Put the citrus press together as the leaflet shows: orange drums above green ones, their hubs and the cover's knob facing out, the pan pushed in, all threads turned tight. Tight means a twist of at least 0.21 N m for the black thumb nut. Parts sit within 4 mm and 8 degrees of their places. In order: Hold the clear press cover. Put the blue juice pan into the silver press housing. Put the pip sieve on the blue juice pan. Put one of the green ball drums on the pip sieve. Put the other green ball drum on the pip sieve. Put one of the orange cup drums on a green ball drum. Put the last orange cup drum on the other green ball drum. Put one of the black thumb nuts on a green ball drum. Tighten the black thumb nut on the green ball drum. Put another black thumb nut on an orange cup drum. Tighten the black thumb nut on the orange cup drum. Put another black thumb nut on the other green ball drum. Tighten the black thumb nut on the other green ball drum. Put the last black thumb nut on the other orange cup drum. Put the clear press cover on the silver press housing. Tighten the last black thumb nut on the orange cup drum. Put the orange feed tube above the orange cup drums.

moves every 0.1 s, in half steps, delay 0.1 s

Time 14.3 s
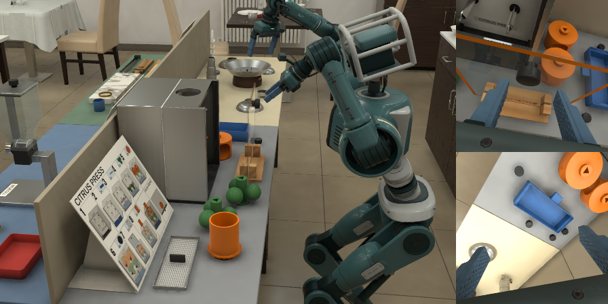C524 R530635783476596511428490431110e605621795 L531659718426567509513500599056e568599641

L471520498
L468524499497500499500
L471522502
L476520502
L485514501
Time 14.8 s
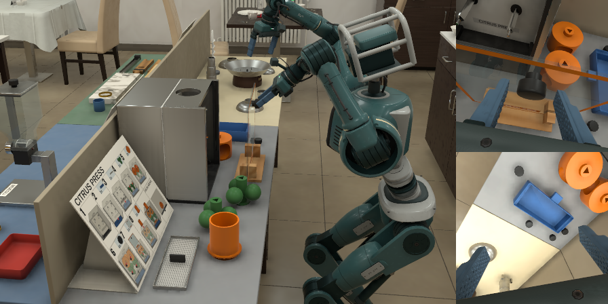C524 R530635783476596511428490431110e605621795 L524664718426567508512501599056e565601642

L489510501
L494506501
hold
hold
L500500500500500500460
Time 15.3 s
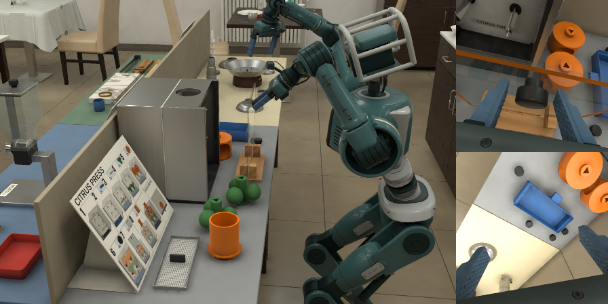C524 R530635783476596511428490431110e605621795 L522666718426567508512501599056e563603643

L500500500500500500460
L500500500500500500460
L500500500500500500460
L500500500500500500464
hold
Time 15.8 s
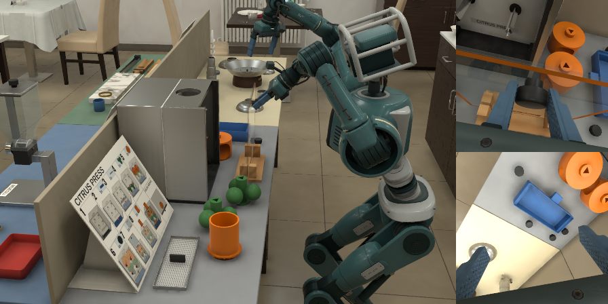C524 R530635783476596511428490431110e605621795 L522666718426567508512501599035e563603643

L500498500
L502484499
L502466499
L501446502
L500434500
L501438497
